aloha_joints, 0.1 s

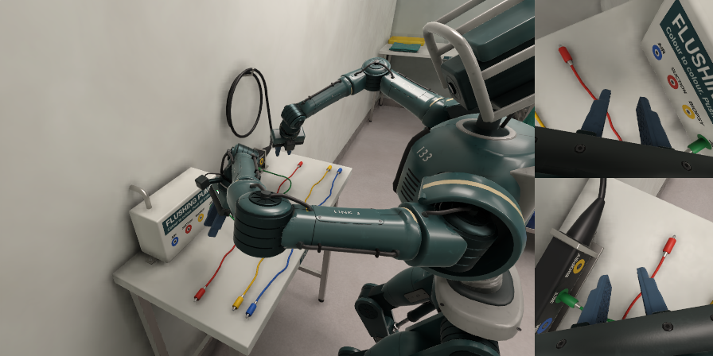R joints 109 30 -121 89 78 -77 110, 574 -234 953, 33 -37 -87, -75 -66 -1, 34. L joints 99 33 -105 90 70 -89 109, 564 227 955, 30 38 -88, 77 -63 0, 34. Torso joints 377. Base. Camera 137 697 1508, 40 -74 -55, -88 -47 -1
[1.725, 0.576, -1.837, 1.579, 1.221, -1.551, 1.907, 0.31, 1.905, 0.518, -2.118, 1.562, 1.356, -1.348, 1.914, 0.31, 0.377, 0.000, 0.000, 0.000]

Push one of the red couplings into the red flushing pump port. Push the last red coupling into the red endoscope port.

[1.735, 0.597, -1.861, 1.567, 1.253, -1.597, 2.014, 0.31, 1.910, 0.518, -2.142, 1.543, 1.393, -1.393, 2.023, 0.31, 0.378, 0.000, 0.000, 0.000]
